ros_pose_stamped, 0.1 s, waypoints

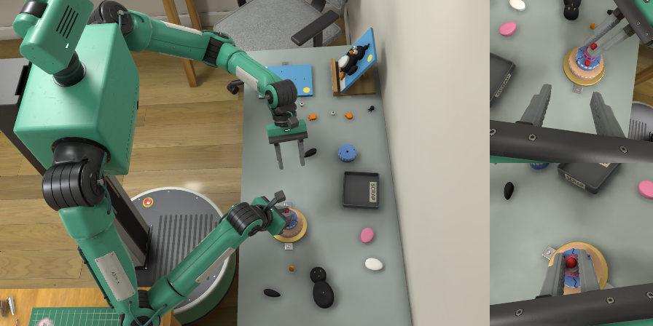R 544 -151 98, 50 43 -75, 66 -75 0, 18. L 562 -22 161, 9 -65 -75, -99 -14 0, 52. Base. Camera 597 -815 1521, -11 50 -86, 99 2 -11
right_pose: {position: {x: 0.5436, y: -0.1512, z: 0.0978}, orientation: {x: -0.876, y: -0.328, z: -0.331, w: 0.123}}
right_gripper: {position: 0.0176}
left_pose: {position: {x: 0.5621, y: -0.0218, z: 0.1614}, orientation: {x: 0.707, y: -0.613, z: 0.267, w: 0.230}}
left_gripper: {position: 0.0524}
base: {forward: 0.0000, left: 0.0000, turn_left: 0.000}

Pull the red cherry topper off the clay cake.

right_pose: {position: {x: 0.5436, y: -0.1510, z: 0.1131}, orientation: {x: -0.875, y: -0.328, z: -0.335, w: 0.122}}
right_gripper: {position: 0.0000}
left_pose: {position: {x: 0.5549, y: -0.0509, z: 0.1501}, orientation: {x: 0.707, y: -0.612, z: 0.269, w: 0.230}}
left_gripper: {position: 0.0514}
base: {forward: -0.0008, left: 0.0001, turn_left: 0.000}
